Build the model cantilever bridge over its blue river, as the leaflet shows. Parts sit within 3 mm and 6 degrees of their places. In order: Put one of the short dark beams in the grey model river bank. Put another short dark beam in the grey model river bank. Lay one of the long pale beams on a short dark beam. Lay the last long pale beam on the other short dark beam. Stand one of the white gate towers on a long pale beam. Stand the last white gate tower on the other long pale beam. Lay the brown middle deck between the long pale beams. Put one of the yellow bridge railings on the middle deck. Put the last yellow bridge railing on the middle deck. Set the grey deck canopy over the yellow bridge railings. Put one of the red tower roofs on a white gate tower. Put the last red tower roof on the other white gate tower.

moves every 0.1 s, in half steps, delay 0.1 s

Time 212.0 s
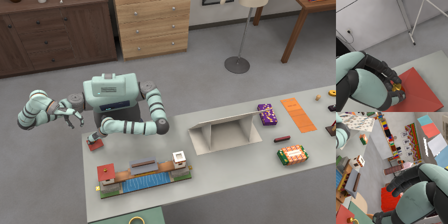C550 R393766451536585461592462503038t513514605i518564605m504565605e314794480 L391850484484595527586500551008t514470603i519449605m503450604e491818488

hold
hold
L501480502
L503460501
L509432494498494501500
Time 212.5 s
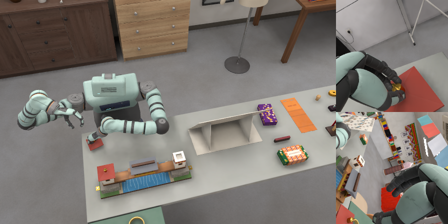C550 R393766451536585461592462503038t513514605i518564605m504565605e314794480 L391847484484595527586500551008t514470603i519449605m503450604e491817488

L519412488498488501500
L530410477498480501500
L540418466498472501500
L549430461498466501500
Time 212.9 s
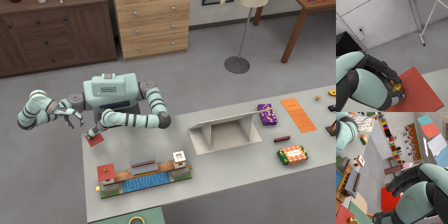C550 R392766451536585461592462503038t513514605i518564605m504565605e314794480 L397828478480595523577501563008t514470603i519449605m503450604e495804491

L551440460496464500500
L550450463496464500500
L550456464496464500500
L553462466496464500500
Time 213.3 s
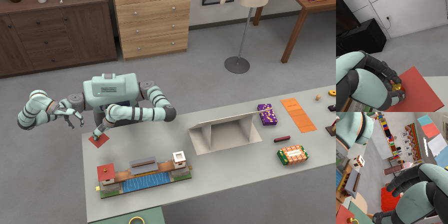C550 R393766451536585461592462503038t513514605i518564605m504565605e314794480 L406818470475596515560503580008t514470603i519449605m503450604e501797495

L551466466496464500500
L551468466496464502500
L552470468496464502500e520486518
L551472473496466500500e518488517
